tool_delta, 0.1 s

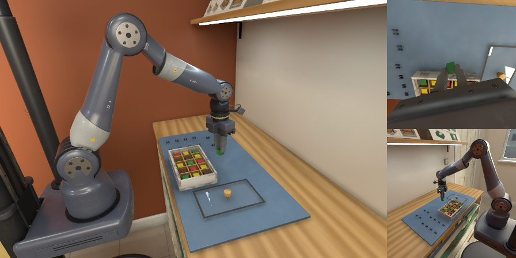R 81 414 716, 1 100 0, 57 -1 -82, 21. Base. Camera 509, -2 42 91, 100 5 0

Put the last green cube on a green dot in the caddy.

R461470497500500511498 B500500500
